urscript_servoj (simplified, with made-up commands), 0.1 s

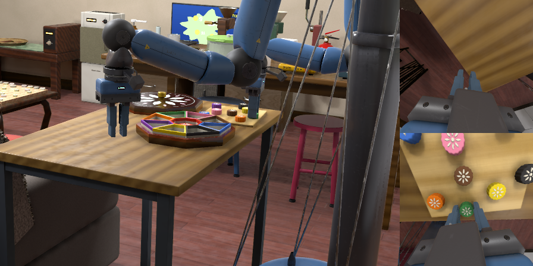R joints -15 -15 112 0 -97 -9, 336 -146 26, 0 0 -100, 41 -91 0, 33. L joints 58 5 105 0 -110 -86, 280 540 100, 0 0 -100, -47 -88 0, 16. Torso joints 681. Base. Camera -706 1531 480, 58 -77 -26, -79 -61 5
right: servoj([-0.2641, -0.2532, 1.9550, 0.0032, -1.6978, -0.1578])
right: rq_move(165)
left: servoj([1.0195, 0.0930, 1.8337, 0.0020, -1.9277, -1.5097])
left: rq_move(211)
set_torso([0.681])
set_base([0.000, 0.000, 0.0000])

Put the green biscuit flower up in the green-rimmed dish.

right: servoj([-0.2643, -0.2527, 1.9663, 0.0031, -1.7096, -0.1574])
right: rq_move(168)
set_base([0.000, 0.000, -0.0002])
